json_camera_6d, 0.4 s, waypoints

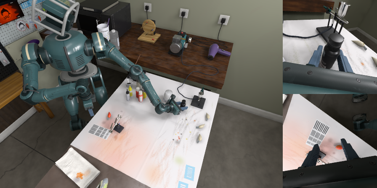R -311 100 1042, 1 69 73, -35 -68 65, 59. L 303 83 1200, 85 -6 52, 43 65 -63, 39. Camera 1723, -2 -69 -73
{"right": {"position": [-0.311, 0.100, 1.042], "rotation": [-0.937, 0.260, -0.234, -0.350, -0.678, 0.646], "gripper": 0.059}, "left": {"position": [0.303, 0.083, 1.200], "rotation": [0.299, -0.758, -0.580, 0.429, 0.650, -0.628], "gripper": 0.039}}

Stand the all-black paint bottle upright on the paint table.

{"right": {"position": [-0.311, 0.100, 1.042], "rotation": [-0.937, 0.261, -0.234, -0.350, -0.678, 0.646], "gripper": 0.059}, "left": {"position": [0.298, 0.083, 1.197], "rotation": [0.299, -0.758, -0.580, 0.428, 0.650, -0.628], "gripper": 0.057}}
